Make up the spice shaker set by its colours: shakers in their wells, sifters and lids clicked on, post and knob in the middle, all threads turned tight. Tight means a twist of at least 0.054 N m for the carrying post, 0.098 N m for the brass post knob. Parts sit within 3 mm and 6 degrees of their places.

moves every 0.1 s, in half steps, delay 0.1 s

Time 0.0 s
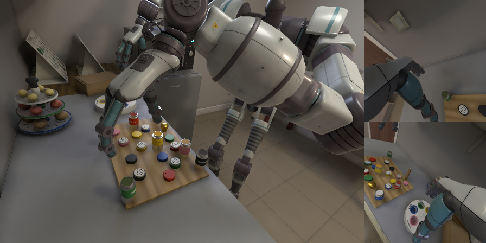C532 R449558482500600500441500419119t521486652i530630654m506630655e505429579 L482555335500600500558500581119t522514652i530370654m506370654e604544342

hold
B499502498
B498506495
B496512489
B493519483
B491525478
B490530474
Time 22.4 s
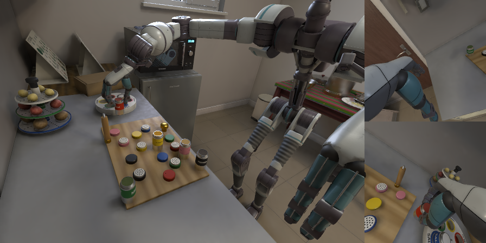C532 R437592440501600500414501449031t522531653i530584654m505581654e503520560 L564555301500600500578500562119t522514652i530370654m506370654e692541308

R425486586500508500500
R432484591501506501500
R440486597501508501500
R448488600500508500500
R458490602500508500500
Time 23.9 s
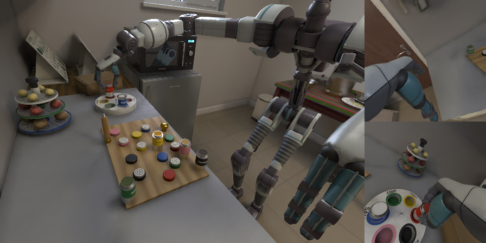C532 R411594487500600500409500459031t522531653i530584654m505581655e514517578 L564555301500600500578500562119t522514652i530370654m506370654e692541308

hold
R501502499
R501506499
R501510499
R500512500
R500510500
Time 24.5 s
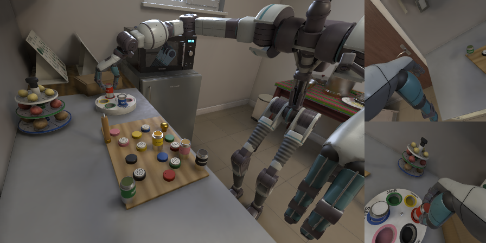C532 R411595487500600500409500459031t522531653i530584654m505581655e514517577 L564555301500600500578500562119t522514652i530370654m506370654e692541308

R500508500
hold
hold
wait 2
Rt501528491
hold
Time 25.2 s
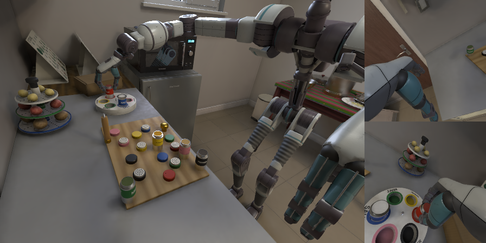C532 R411597487500600500409500459031t522531653i530584654m505582655e514518577 L564555301500600500578500562119t522514652i530370654m506370654e692541308

R501500501
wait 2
R500498500
hold
R500500500
R500504500
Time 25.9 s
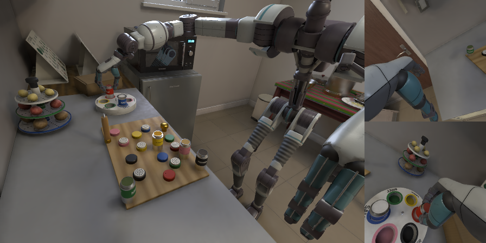C532 R411597487500600500409500459031t522532653i530584654m505582655e514517577 L564555301500600500578500562119t522514652i530370654m506370654e692541308

R500510500
R500516500
R500520500
R500516500
R500510500t500521494i500486496m501491497
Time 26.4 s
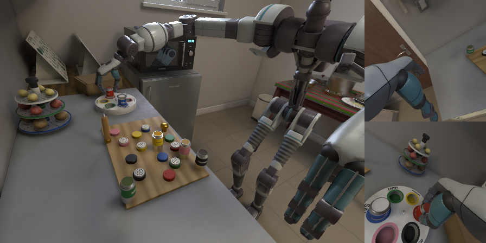C532 R411601487500600501409500459031t522532653i530584654m505582655e514518577 L564555301500600500578500562119t522514652i530370654m506370654e692541308

Rt500507499i500495499m500497499
Rt501500500i500501500m500501500
Rt501500500
Rt500500499i499501500m500501500
R500502500i500501500m500501500
